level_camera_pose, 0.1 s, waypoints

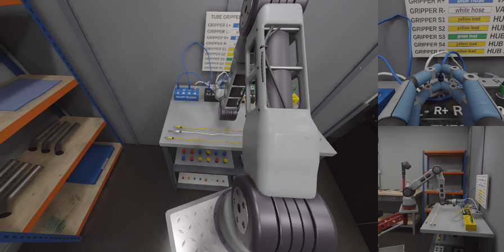R 199 395 705, 6 -3 100, 100 -1 -6, 0, tips 20 -5 147, 18 8 147, -18 5 143, -18 -6 144. Camera 500, 0 74 68, 100 0 0
R550599426506497600600499494000t500500500i500500500m500500500r500500500

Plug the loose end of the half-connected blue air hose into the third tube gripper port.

R550593426506497600600500494000t498513493i500478489m500488495r500513495
